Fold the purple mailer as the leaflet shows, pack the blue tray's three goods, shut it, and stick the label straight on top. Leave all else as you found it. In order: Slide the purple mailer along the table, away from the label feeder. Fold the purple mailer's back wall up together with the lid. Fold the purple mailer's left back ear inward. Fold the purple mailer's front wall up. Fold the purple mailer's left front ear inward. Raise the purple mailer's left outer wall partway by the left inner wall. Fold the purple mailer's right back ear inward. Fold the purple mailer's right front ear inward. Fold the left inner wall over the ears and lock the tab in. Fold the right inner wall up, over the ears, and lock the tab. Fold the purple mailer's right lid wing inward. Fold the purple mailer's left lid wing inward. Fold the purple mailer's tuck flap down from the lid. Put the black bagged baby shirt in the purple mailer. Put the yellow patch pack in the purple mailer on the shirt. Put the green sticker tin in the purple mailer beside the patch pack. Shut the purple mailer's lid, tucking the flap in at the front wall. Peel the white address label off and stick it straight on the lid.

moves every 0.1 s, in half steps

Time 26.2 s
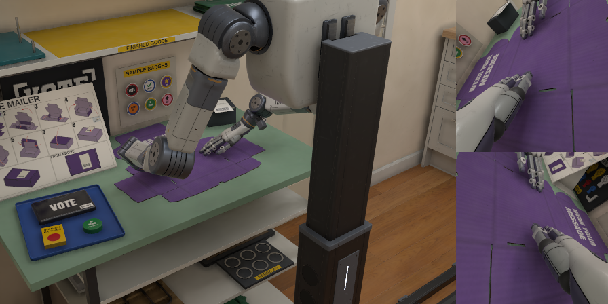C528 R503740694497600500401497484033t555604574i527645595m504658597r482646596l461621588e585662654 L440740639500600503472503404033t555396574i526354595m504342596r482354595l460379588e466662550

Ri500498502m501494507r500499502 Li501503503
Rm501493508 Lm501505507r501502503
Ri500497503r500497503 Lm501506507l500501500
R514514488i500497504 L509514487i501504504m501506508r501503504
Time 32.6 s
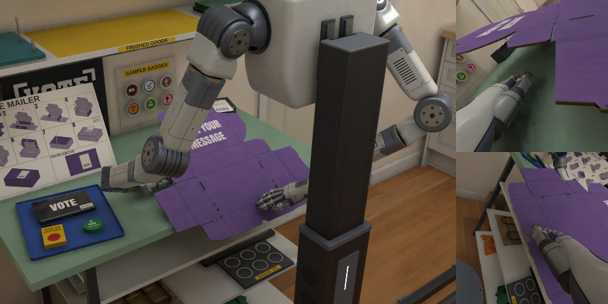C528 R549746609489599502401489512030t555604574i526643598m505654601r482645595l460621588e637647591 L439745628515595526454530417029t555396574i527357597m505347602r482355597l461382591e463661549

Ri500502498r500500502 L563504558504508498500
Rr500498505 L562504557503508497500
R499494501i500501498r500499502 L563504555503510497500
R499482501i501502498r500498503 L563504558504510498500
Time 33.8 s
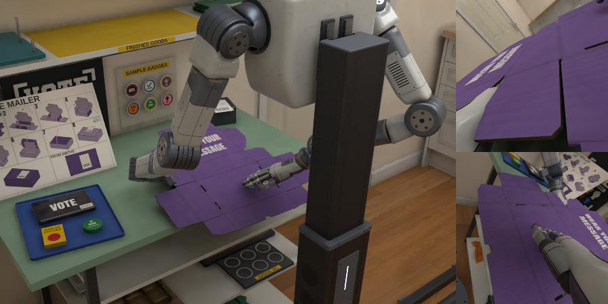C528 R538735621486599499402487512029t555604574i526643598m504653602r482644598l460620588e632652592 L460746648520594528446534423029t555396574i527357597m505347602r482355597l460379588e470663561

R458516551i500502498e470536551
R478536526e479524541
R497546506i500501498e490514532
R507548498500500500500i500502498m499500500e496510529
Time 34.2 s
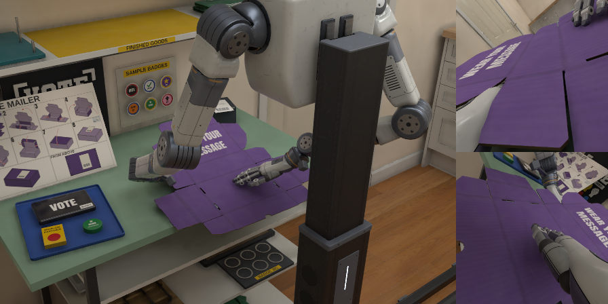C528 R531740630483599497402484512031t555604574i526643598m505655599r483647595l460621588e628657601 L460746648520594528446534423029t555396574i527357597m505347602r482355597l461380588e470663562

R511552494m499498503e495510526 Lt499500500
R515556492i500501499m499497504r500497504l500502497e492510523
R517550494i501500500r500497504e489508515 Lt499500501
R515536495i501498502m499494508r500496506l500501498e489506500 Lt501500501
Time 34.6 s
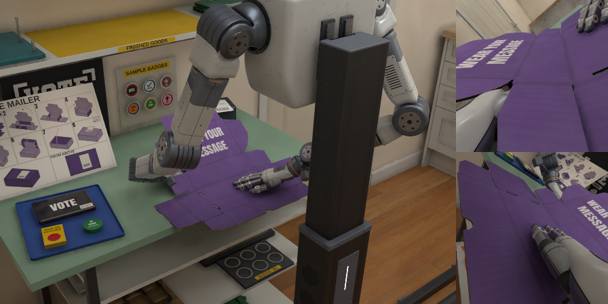C528 R531746630479598499403480513035t555604574i527647592m505660594r482650591l460623585e629658609 L460746648520594528446535423029t554396574i527357597m505347602r482355597l461380588e470663562

Rm499490512r500495507l500497503e484508485
Rm499489514r500492510l499499500 Lt501500500
R512528492494498486500i500495505m499488515r500490512l500496503
Ri500495505m499488514r500490512l500496503 Lt501500500
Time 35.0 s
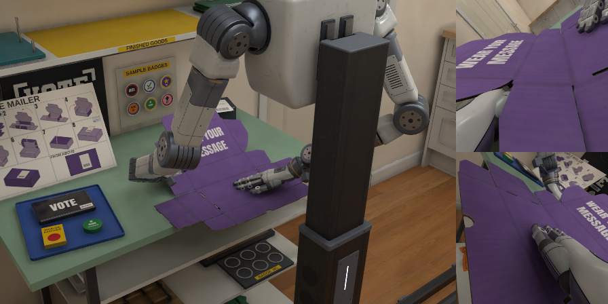C528 R531746630477597499403477512034t555604574i527647592m505659594r482649592l460623585e630658611 L460746648520594528446535423030t556396575i527357597m505347602r482355597l461379588e470663562

Ri501495505m499487515r500490511l499499499 Lt500500499
Ri501494505r500489512l499500497 L500496500499500501500t499500500
R517532494i501495504r500490510l499501496 L508480500500508506500t497499500
Ri501496503m498488514r500488512l499501496 L518462495500516511500t494498500
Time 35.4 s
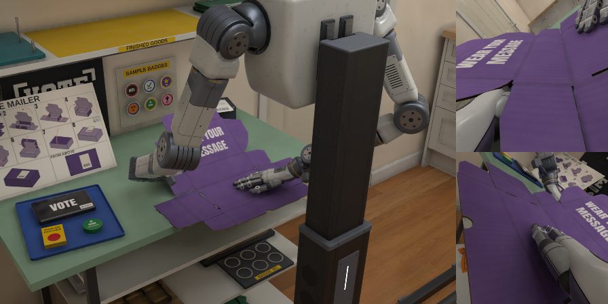C528 R531746630476597500404476512033t555604574i527646593m505658596r482648594l460623584e630658612 L460745647520594528444534424030t556396574i527357597m505347602r482355597l461379588e469664560

Ri501496502m498487514r500487512l500500499 L522452488501520514500t498499500
Ri500495504m498486515l501500501 L523454481498518514500t503501500
Rm498484517r500488511l501499503 L524460473499516516500t504501500e488496442
Ri500495506m498485517r499490509 L524468468502512515500t504501500
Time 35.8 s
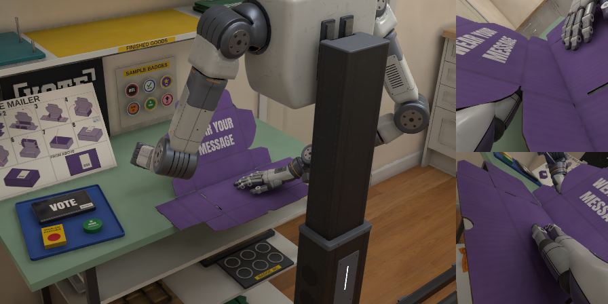C528 R531746630476597499404477512033t555604574i527645592m505658595r482648592l460623584e630658612 L465736644514596526432528432029t555396575i527357597m505347602r482355597l461379588e468663550

Ri500495507m498484517r499490510l500498503 L527478462505506515500t503501500
Rm498483518r499489511l500499501 L528486458508502512500t504501499
Ri500494508m498481520r500488513 L532496456509500511500
Rl500499502 L529504456510498509500t505501498
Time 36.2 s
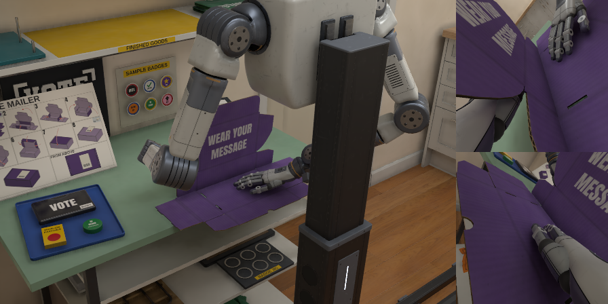C528 R531746630476597499404477512033t555604574i527646593m505658595r482648592l460623584e630658613 L469733637506596529428524435029t552395575i527357597m505347602r482355597l461379588e470663537

Ri500493508m498480520r500488513l500500501 L528516461513496509500t506501498
R513530495m498479521r500487514l500499502 L525524464514496508500t508502498
Ri499493509m498478521r500487514l500499501 L520528472516498506500t510503499
Ri499493509m498477521r500487514 L511524483512498505500t510503499
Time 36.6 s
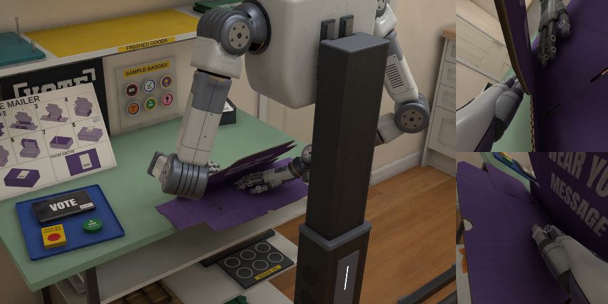C528 R531746630476597499404476512032t555604574i527645594m505657597r482647593l460623585e630658613 L474735630500592539429527435028t551394574i527357597m505347602r482355597l461379588e477663528

Ri499493509m498477522r500487514 L493504507497502500500
Ri499492509m498477521r500487514 L477486534483506495500t512505501
Ri499492509m498476521r500486514 L461480557478508491500t512506501
Rm498475522r500486514 L455488564481506488500t507504501
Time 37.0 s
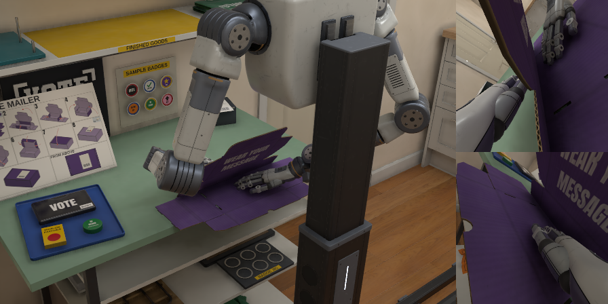C528 R531746630475597499404476512032t555604574i527644596m504656598r482647595l460622586e631658613 L472734633503594534428526435030t558396573i527357597m505347602r482355597l461379588e471663535

Ri500492509m498475522r501485515 L456512563486498482500
Rm498475522r501485515 L456532554491492481500t505503501l500501500
Rm498474522r501485515 L447532525492490485500t498499501
Ri499492508m498474522r501485515 L436520490491494495500t495497500
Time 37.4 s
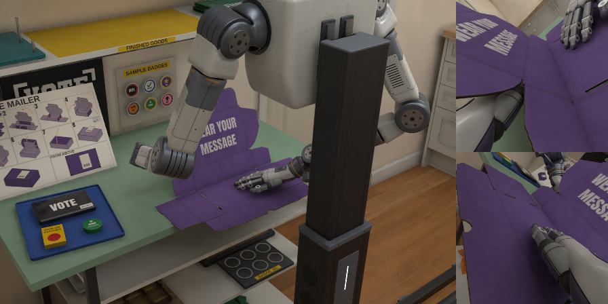C528 R531745630475597499404475512031t555604574i527644597m504655599r482646596l460622586e631658613 L463737644515596525433528432033t564400574i527357597m505347602r482355597l461380589e466663552

Ri499491509m498473523r501484515 L423508459489498503500t492496500l499496495
Ri499492508 L417498446488502508500
Ri499493506m498473523r501485514 L417492443486506509500
Rm498473522r501485514 L418492441485508508500t501500500
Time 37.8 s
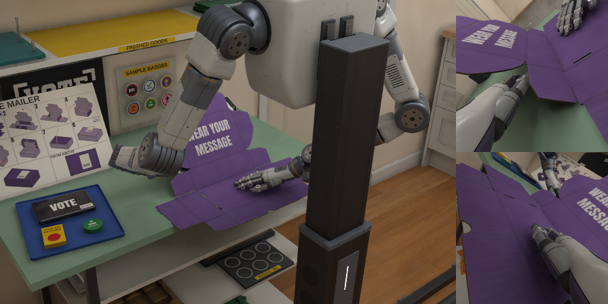C528 R531745630475597500404475512030t555604574i527642598m504654601r482645598l460622586e631658613 L446738634512598517432521429030t556396574i527357597m505347602r482355597l461380589e459659550

L418492441485508508500t501500500
Ri499493507 L424492447486506509500
Rm498472522 L449494464
Lt498499500
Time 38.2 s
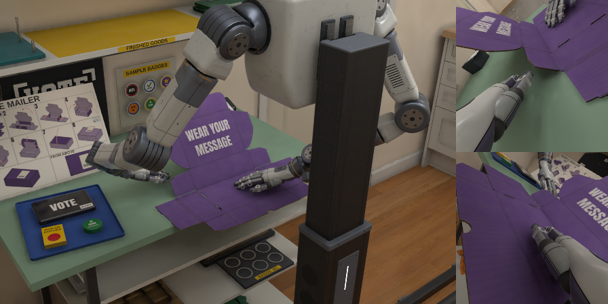C528 R531745630475597500404475512029t555604574i527642598m504654601r482645598l460622586e631658613 L431736622507599508429511431030t557397574i527357597m505347602r482355597l461379588e452655548

Ri499494507m498472522 L499500501497500500500
Ri499494506m498472522
Ri499495505 Lt501500500
Ri499496505r501486513
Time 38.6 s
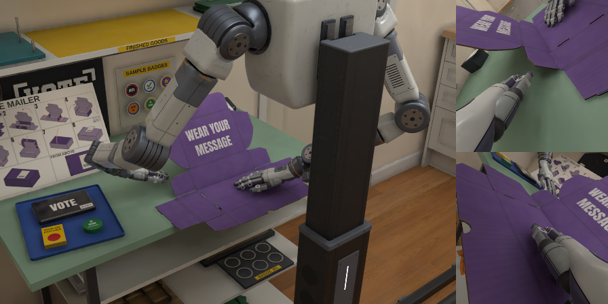C528 R531745630475597500404475512029t555604574i527642598m504654601r482645598l460622586e631658613 L431736622507599507429510431029t556396574i527357597m505347602r482355597l461379588e451655548

Rm498471522
Ri499496504 Lt499500500
Ri499493507 L502502504
Ri499493506
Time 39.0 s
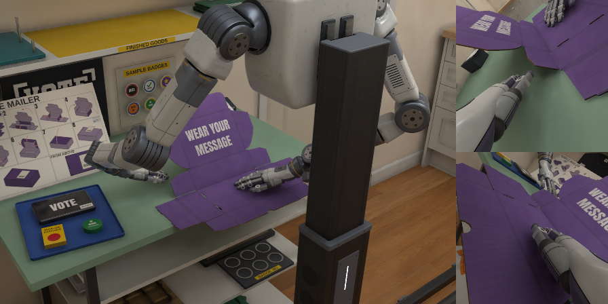C528 R531745630475597500404475512030t555604574i527642598m504654601r482645598l460622586e631658613 L431736622507599507429510431030t558397574i527357597m505347602r482355597l461379588e451655548

Ri499496504r502486512
Ri499497503 Lt498499500
Lt500499500
Ri499497503 L500502503t501500500
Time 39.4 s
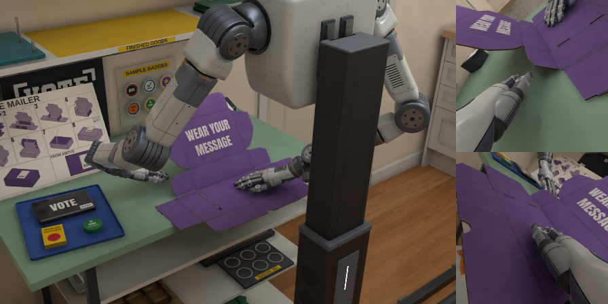C528 R531745630475597500404475512030t555604574i527642598m504654601r482644598l460622586e631658613 L431736622507599507429510431029t555396574i527357597m505347602r482355597l461379588e451655548

Rm498471523 L514502485497500503500t500500501
Ri499497503r502486513 L539504454491498510500t501500500
L552494431484498512500
Ri499498503 L548474430479500508500t499500500
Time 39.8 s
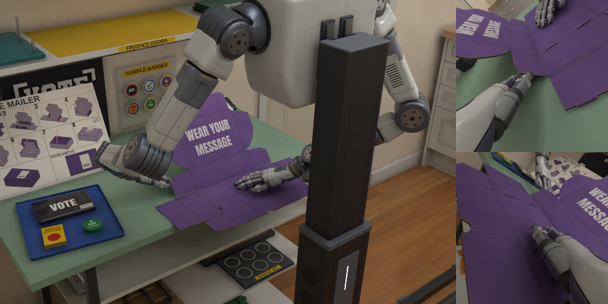C528 R531745630475597500404475512030t555604574i527643597m505654601r483645597l460622586e631658613 L436737616503600503429504430030t557396574i527357597m505347602r482355597l461379588e454655536

L538454440476502502500t497499500
L540448450473502497500t496499500
Ri499497503 L551446462470496494500t496499500
Ri499496503 L565448470467488494500t501500500i501499499
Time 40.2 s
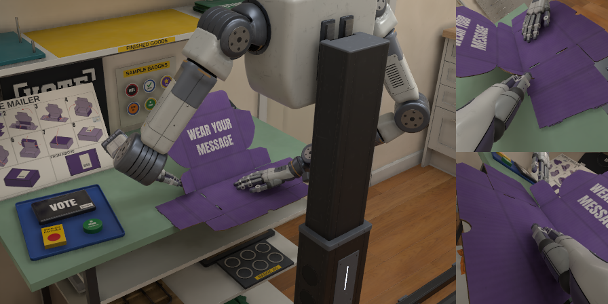C528 R531745630475597500404475512030t555604574i527643597m505655600r483645597l460622586e631658613 L446726603502599483429490430029t553395574i526357598m505347602r482355597l461379588e451650525

Ri499497503m497470523 L577456484469480496500
Rr501486514 L585464496470474497500
L584474512474470498500l500501500
L582486523477466501500i502499499
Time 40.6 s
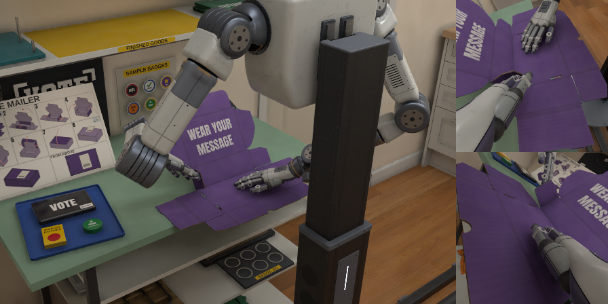C528 R531745630475597500404475512030t555604574i527643597m504654600r482645597l460622586e631658613 L461719600507594466439477424029t556396574i526357597m504347602r482355597l461379588e453650523

Ri499498503 L575498534482464502500i501500500
Rr501486513 L567506542485462505500i500501500l499496495
Ri499498502r502485514 L557514547486462506500m501499499
Ri500498501r502485513 L550520546486462506500i499500500m501499498
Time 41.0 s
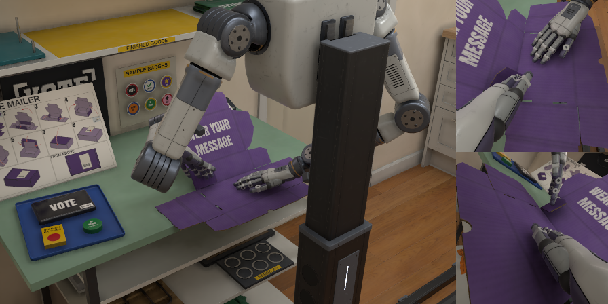C528 R531745630475597500404475512030t555604574i526644597m504654601r482645597l460622586e631658613 L476718606515589458461466415029t556396574i527357597m504347603r482355597l461381590e461657527

Rr502486513 L524512524m500499499
Ri500497502 L487496488501508499500
R514528497i499497503 L460478458510528495500
R508514497i499498502 L459462447513534495500m499501501
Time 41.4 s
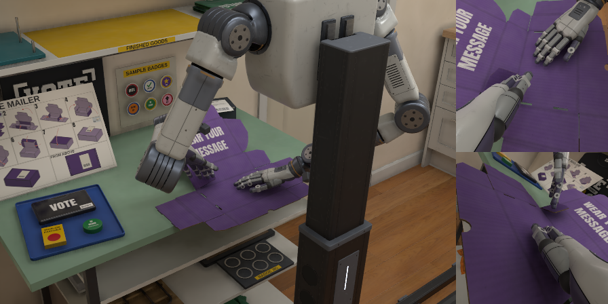C528 R531745630475597500404475512030t555604574i527643597m505654601r483645598l460622586e631658612 L477718606516589457464464414030t556396574i527356597m505346601r482355597l461380588e461656526

R506500500r501486513 L486452441511524497500
R504488501i500499501 L527444435510510498500
R504480501i501501500m498476518r502489509e477498436 L561464428513496501500
R507468498i501501499m498478515r502492506 L579500423519488503500
